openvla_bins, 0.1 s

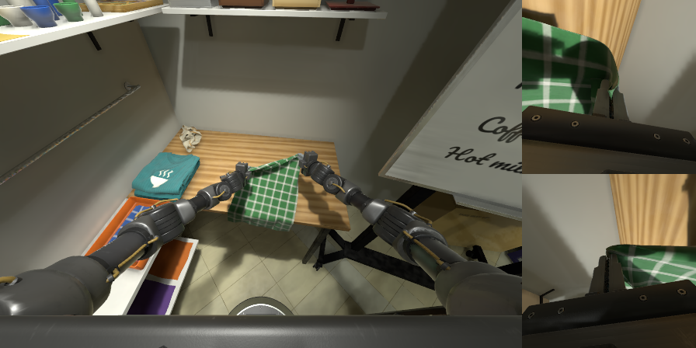R 201 -92 898, -25 -46 85, -5 89 46, 3. L -69 -29 929, 26 -32 91, 7 -93 -35, 3. Base. Head 0 49. Camera 838, 0 -66 -75

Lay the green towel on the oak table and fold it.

128 124 127 129 128 128 12 129 126 127 129 128 128 0 128 128 128 128 128
